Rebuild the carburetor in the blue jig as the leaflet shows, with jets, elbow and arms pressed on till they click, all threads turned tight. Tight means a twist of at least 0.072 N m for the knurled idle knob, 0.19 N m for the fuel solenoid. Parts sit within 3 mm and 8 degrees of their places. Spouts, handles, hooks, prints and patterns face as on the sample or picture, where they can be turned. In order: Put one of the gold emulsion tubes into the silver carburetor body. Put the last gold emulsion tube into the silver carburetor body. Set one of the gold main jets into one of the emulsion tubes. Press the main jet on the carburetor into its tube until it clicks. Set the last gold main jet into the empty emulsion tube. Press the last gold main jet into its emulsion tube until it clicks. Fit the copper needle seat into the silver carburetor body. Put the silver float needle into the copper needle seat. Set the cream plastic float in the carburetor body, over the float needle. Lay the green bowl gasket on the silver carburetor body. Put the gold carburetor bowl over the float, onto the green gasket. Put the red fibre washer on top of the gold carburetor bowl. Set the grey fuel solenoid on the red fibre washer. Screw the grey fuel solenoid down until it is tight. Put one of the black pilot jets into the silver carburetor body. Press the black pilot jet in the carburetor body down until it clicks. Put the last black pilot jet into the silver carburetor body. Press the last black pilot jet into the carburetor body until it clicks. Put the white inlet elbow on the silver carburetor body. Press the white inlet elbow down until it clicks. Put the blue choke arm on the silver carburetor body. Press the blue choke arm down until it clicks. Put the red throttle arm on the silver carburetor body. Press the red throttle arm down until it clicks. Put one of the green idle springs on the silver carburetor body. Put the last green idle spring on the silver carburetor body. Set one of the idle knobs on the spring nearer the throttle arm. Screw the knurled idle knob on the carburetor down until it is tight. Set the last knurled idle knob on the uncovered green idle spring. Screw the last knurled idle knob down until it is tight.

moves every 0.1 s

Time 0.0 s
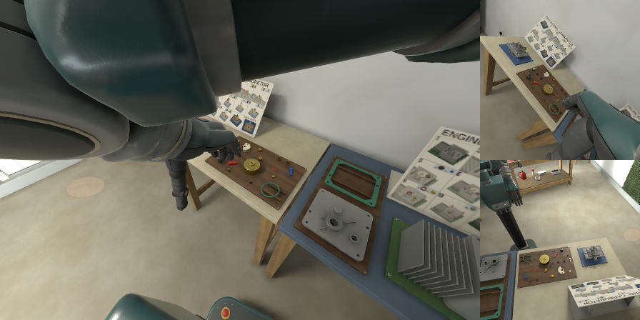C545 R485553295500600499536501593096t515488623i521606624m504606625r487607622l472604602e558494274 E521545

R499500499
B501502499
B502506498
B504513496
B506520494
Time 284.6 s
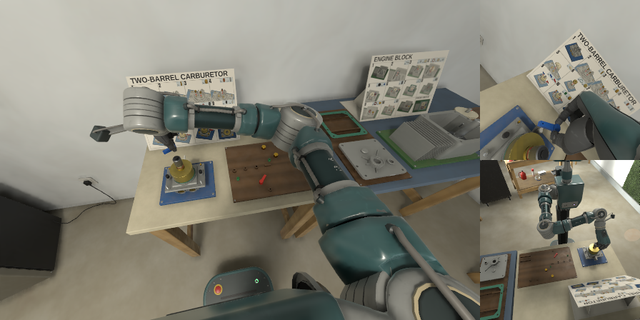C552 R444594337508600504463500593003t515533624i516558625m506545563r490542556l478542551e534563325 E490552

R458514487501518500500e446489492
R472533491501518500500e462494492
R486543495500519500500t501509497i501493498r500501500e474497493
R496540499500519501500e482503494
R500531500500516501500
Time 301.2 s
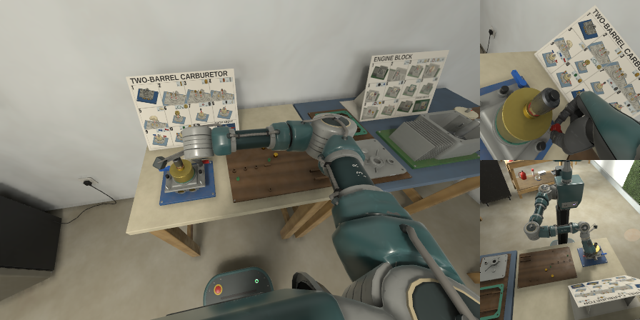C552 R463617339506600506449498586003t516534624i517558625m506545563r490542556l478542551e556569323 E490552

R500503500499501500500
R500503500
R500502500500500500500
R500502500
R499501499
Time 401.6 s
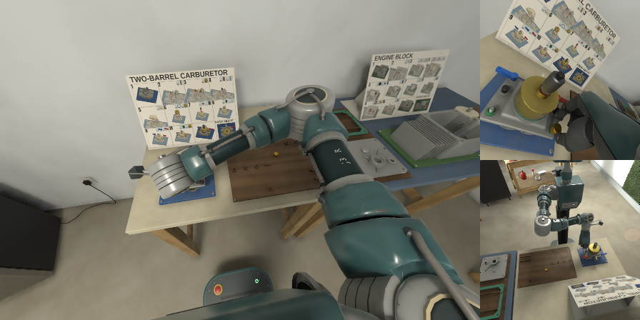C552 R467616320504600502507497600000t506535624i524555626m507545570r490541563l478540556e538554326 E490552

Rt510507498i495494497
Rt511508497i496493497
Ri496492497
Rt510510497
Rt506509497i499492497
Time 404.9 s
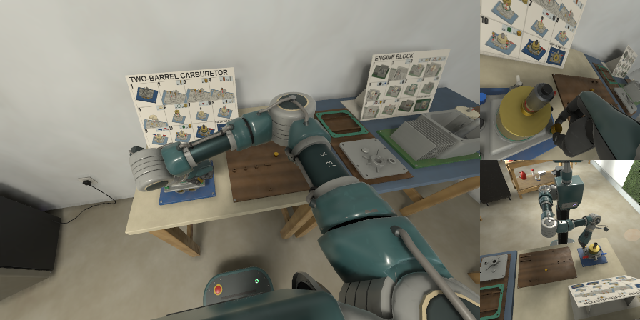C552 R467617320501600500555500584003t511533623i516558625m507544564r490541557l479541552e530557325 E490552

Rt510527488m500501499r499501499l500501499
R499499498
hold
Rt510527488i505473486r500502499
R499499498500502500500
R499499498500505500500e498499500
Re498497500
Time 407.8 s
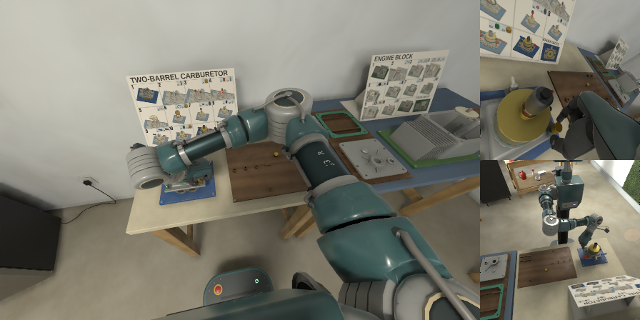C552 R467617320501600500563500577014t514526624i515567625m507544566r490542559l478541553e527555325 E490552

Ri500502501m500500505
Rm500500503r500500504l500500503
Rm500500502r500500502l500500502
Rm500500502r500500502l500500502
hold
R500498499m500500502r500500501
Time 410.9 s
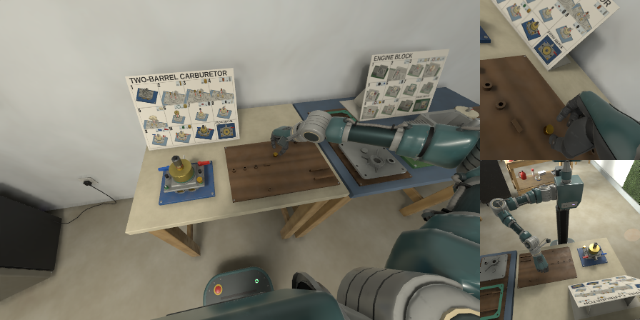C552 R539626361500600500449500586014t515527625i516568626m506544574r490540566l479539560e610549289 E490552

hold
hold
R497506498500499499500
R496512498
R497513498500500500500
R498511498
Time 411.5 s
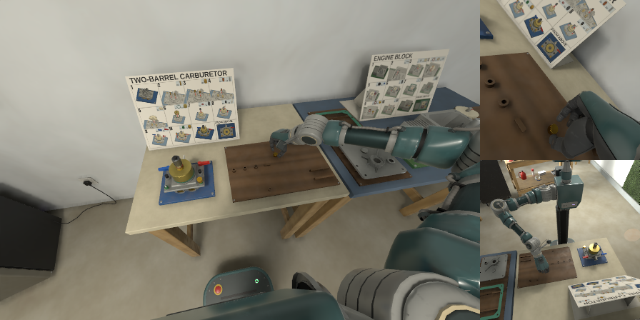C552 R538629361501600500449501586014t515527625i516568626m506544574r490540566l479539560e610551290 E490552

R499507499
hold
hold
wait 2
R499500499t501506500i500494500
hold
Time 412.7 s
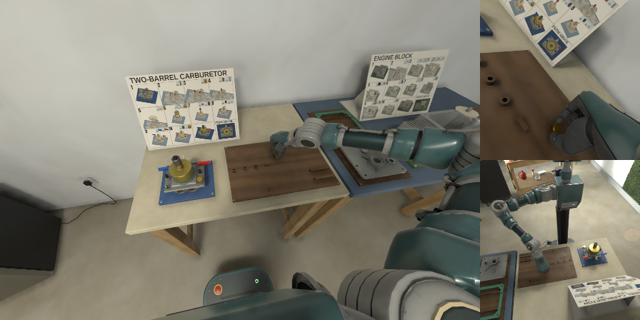C552 R538632361500600500449500586005t515532624i516560626m506544574r490540565l479539559e609551291 E490552

Rl501500497
Ri501491497m500500497r500500497l501500497
Rm500500497r500500497l501500497
Rm500500497
Rm500500497r500500497l500500498
hold
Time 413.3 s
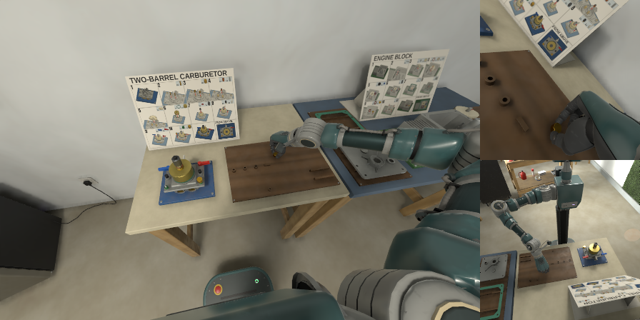C552 R538632361500600500449500586004t515533624i516560626m507544569r490540560l479539555e609551291 E490552

R499496498m500500497r500501497l500500498
R499490498
R495481497500498500500m500500497l500501498
R489473494500496500500e502489497
R479469490500494500500m500500497r499501499l500501499e499487501
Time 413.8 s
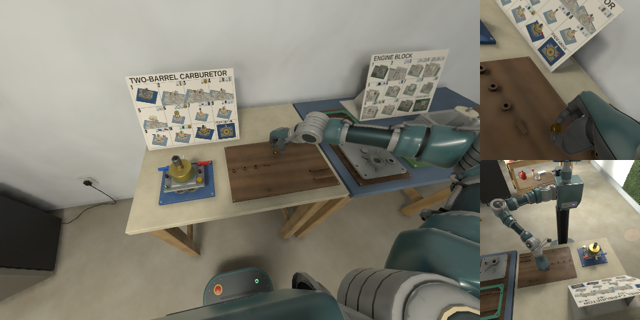C552 R536625359500600500447500585004t515533624i516560625m507544565r490541557l479540552e610549290 E490552

R466470484500491500500e494489507
R457474480500490500500e490490512
R454479478500490500500m500501500r500501499l500501499e486490516
R453481478500490500500
R453482478500490500500
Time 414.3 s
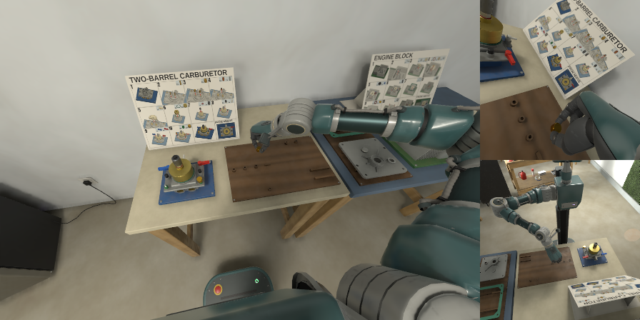C552 R515611350500600500433500574005t515533624i516560625m507545563r490542556l478541551e604542297 E490552

R453482478500489500500
R453482478500489500500e476488521
R453482478500490500500e473485521
R453482477500490500500e471484520
R453482477500490500500
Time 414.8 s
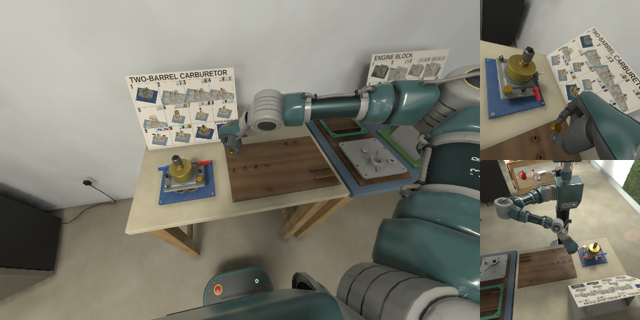C552 R491602338501600500420500560005t515533624i516560625m507545563r490542556l478541551e590535308 E490552

R453482477500490501500
R453482478500490501500
R453482478500490500500e463485515
R453482477500489500500e460485513
R453482477500489500500e460487511
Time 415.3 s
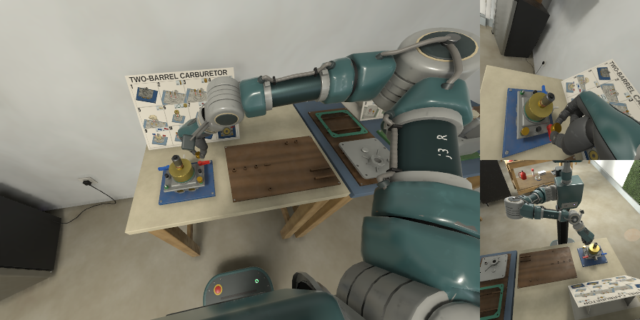C552 R469593328500600500411500545005t515533624i516560625m507545563r490542556l478541551e570528317 E490552

R453483477500490501500
R453483478500490501500
R455494479500490500500
R459511480500490500500e459505507
R470529485500490501500
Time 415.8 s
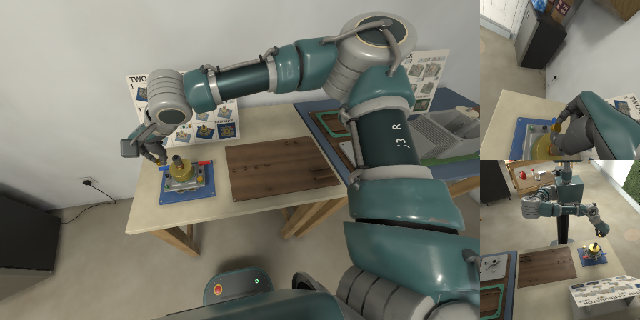C552 R443588316500600500403500525005t515533624i516560625m507545563r490542556l478541551e547525321 E490552

R485543492501490501500
R496547498501490501500
R500542499500490501500
R500532499500491500500e499521504
R500521499500492500500e499512502
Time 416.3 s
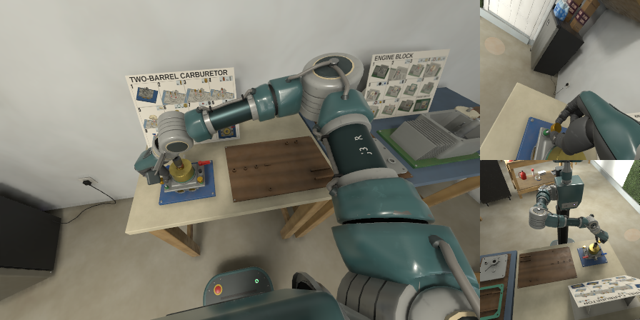C552 R439610314499600500400499507005t515533624i516560625m507545563r490542556l478541551e542539325 E490552

R499512499501495500500
R499506499500498500500
R499503499
hold
hold
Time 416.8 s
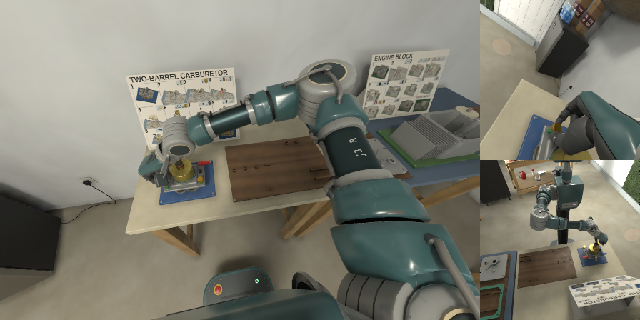C552 R439613314499600500400499502005t515533624i516560625m507545563r490542556l478541551e542542325 E490552

hold
hold
hold
R500500500
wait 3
R499500498501500500500
R499502499502500500500
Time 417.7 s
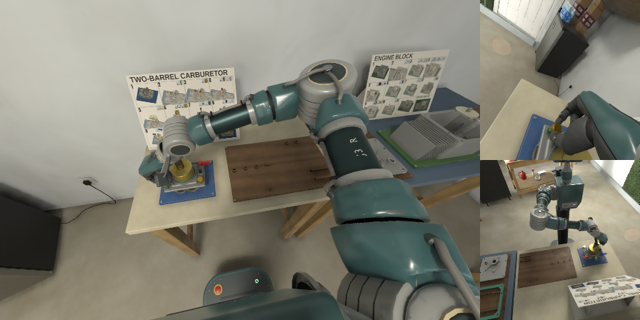C552 R439614314499600500400499502005t515533624i516560625m507545563r490542556l478541551e542542325 E490552

R499503499502500500500
R499503499
R498502499
R498502500
R499502500
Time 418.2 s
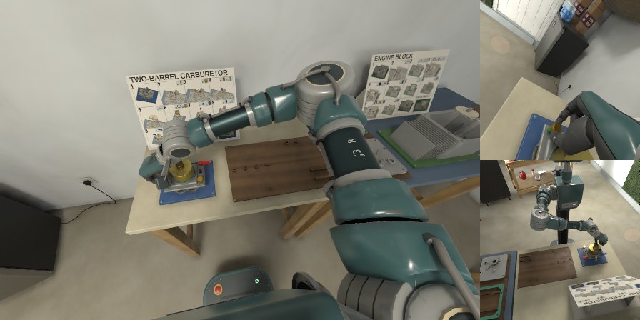C552 R439615315499600502400499502005t515533624i516560625m507545563r490542556l478541551e541542325 E490552

hold
R500501499
hold
R499501499
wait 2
Ri501492498r500500501
Rt500499500i500501500m500500502l500500501
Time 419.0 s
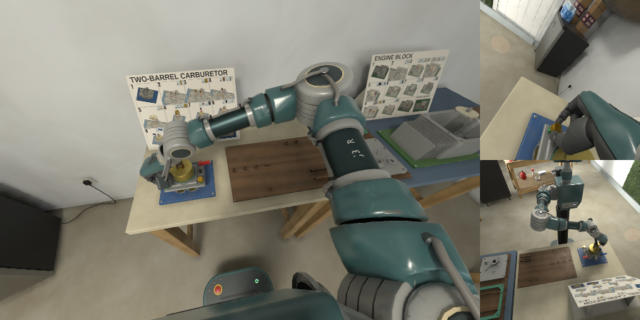C552 R439616315499600502400499502005t516533624i515560626m507545563r490542556l478541551e541543325 E490552

Rt500495500i500505500m500500503r500499502l500499502
Rt496496500i503504500r500499502
Rt492499500i508501500m500500502r500499503l501499502
R500500498t488504500i511497500m500500502l501500502
Rt489506500i510494500
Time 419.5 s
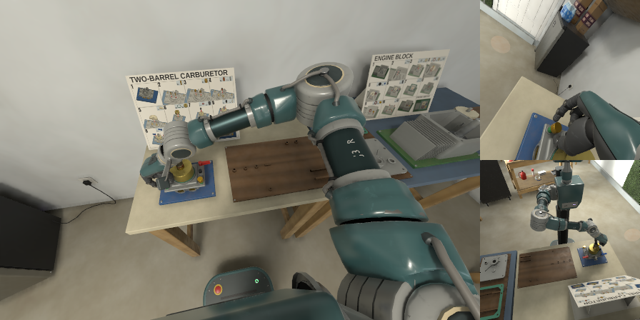C552 R439616315499600502400499502008t505531625i525562626m507545567r490541560l478540554e541543325 E490552

Rt495507500i504493500m500500502r500500501
Rt503508499i499492498r500500501l500500501
Rt508510499i495490497
Rt509507499r500500501
Ri496494498m500500501
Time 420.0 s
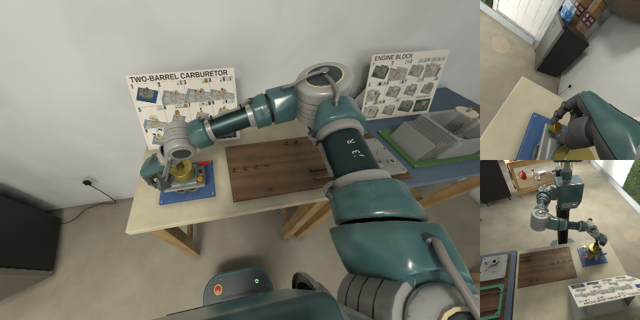C552 R439616315499600502400499502000t506538625i526556625m507545569r490541561l478540555e541543325 E490552

Rt508505499i496494498
Rt508505499i496494498
Rt509506498i496493497
Rt509507497i495493497l501500501
Rt509508497i495492497r500500501
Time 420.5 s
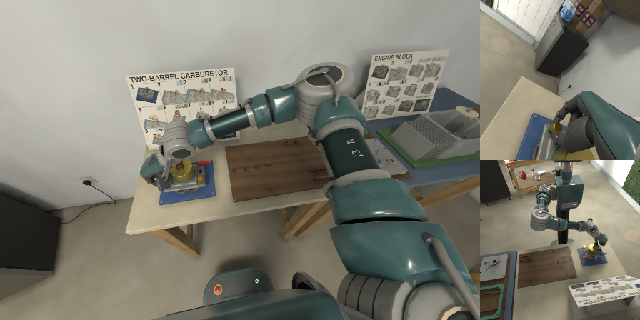C552 R439616315499600502400499502003t511534625i520559626m507545569r490541562l479540556e541543325 E490552

Rt508509497i496491497
Rt507510497
Rt503500500i499500500
Rt502497500i499502500
Rt501495500i499504500
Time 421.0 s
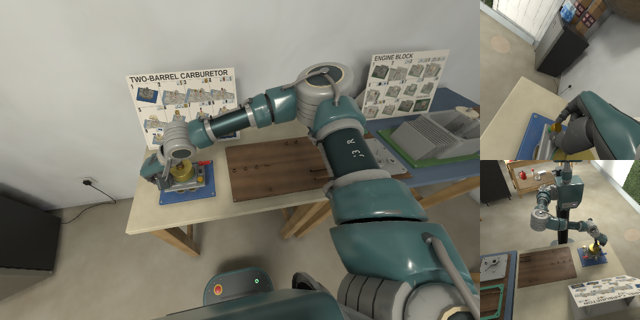C552 R439616315499600502400499502007t516531625i515562626m507545569r490541562l479540556e541543325 E490552

Rt499496499i500503499
Rt494498499i506501499
R499500499t488502500i510498500
Rt487506500i512495500
Rt492507500i508494500
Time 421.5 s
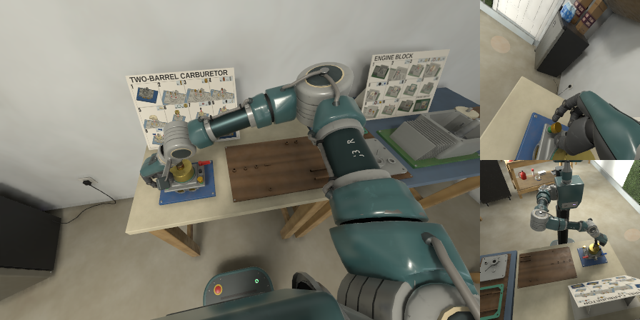C552 R439616315499600502400499502008t505531624i525562626m507545569r490541562l479540556e541543325 E490552

Rt499508500i501493499
Rt506510499i496491498
Rt508510499i495490497
Rt508506499i496493498
Rt508505499
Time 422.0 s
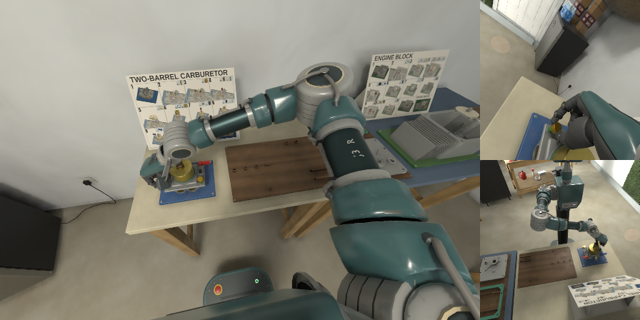C552 R439616315499600502400499502000t505538625i526556625m507545569r490541562l479540556e541543325 E490552

Rt509505499i496494498
Rt509506498i495493497
Rt509507498i495493497
Rt509508497i495492496
Rt509509497i496491497
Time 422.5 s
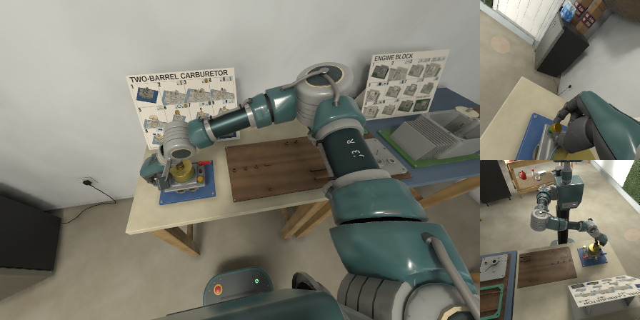C552 R439616315499600502400499502004t511534625i519560626m507545569r490541562l479540556e541543325 E490552

Rt509510497
Ri499490497
Rt503499500i499501500
Rt502496500i499504500
Rt501495499
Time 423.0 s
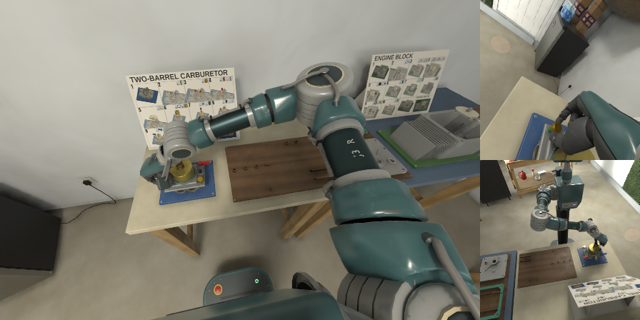C552 R439616315499600502400499502008t517531625i515563626m507545569r490541562l479540556e541543325 E490552

Rt496497499i503502499
Rt490500500i509500500
Rt487505500i512496499
Rt489506500i511495500
Rt496508500i504493499
